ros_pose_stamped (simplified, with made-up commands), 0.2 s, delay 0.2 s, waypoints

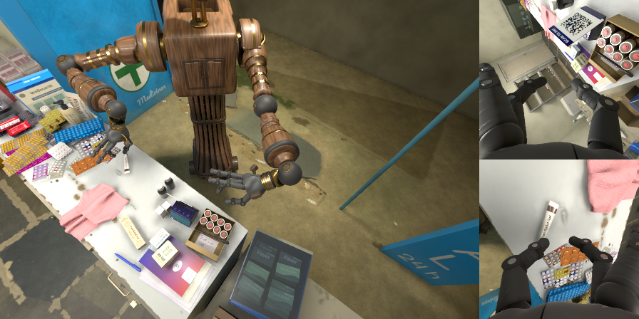R 413 -437 100, 27 -29 -92, 57 -72 39, 31, tips 0 -25 145, 23 102 129, 0 24 147, -23 102 129. L 767 26 278, 1 -88 -48, 41 44 -80, 40, tips 0 29 145, 23 -99 132, 0 -28 146, -23 -101 130. Camera 1049 -4 978, -51 12 -85, 15 99 5
right_pose: {position: {x: 0.4130, y: -0.4371, z: 0.0998}, orientation: {x: 0.923, y: 0.327, z: 0.082, w: 0.185}}
right_gripper: {position: 0.0314}
right_thumb: {thumb_x: 0.0000, thumb_y: -0.0254, thumb_z: 0.1451}
right_index: {index_x: 0.0230, index_y: 0.1022, index_z: 0.1292}
right_middle: {middle_x: 0.0000, middle_y: 0.0237, middle_z: 0.1467}
right_ring: {ring_x: -0.0230, ring_y: 0.1022, ring_z: 0.1292}
left_pose: {position: {x: 0.7670, y: 0.0261, z: 0.2781}, orientation: {x: 0.177, y: 0.842, z: -0.497, w: 0.111}}
left_gripper: {position: 0.0396}
left_thumb: {thumb_x: 0.0000, thumb_y: 0.0295, thumb_z: 0.1450}
left_index: {index_x: 0.0230, index_y: -0.0993, index_z: 0.1322}
left_middle: {middle_x: 0.0000, middle_y: -0.0278, middle_z: 0.1462}
left_ring: {ring_x: -0.0230, ring_y: -0.1012, ring_z: 0.1305}

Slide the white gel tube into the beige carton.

right_pose: {position: {x: 0.4034, y: -0.4356, z: 0.0806}, orientation: {x: 0.992, y: 0.121, z: 0.021, w: 0.036}}
right_gripper: {position: 0.0313}
right_thumb: {thumb_x: 0.0000, thumb_y: -0.0255, thumb_z: 0.1454}
right_index: {index_x: 0.0230, index_y: 0.1023, index_z: 0.1295}
right_ring: {ring_x: -0.0230, ring_y: 0.1023, ring_z: 0.1295}
left_pose: {position: {x: 0.7674, y: 0.0259, z: 0.2786}, orientation: {x: 0.176, y: 0.842, z: -0.497, w: 0.112}}
left_gripper: {position: 0.0397}
left_thumb: {thumb_x: 0.0000, thumb_y: 0.0297, thumb_z: 0.1444}
left_index: {index_x: 0.0230, index_y: -0.1022, index_z: 0.1295}
left_middle: {middle_x: 0.0000, middle_y: -0.0282, middle_z: 0.1462}
left_ring: {ring_x: -0.0230, ring_y: -0.1022, ring_z: 0.1295}
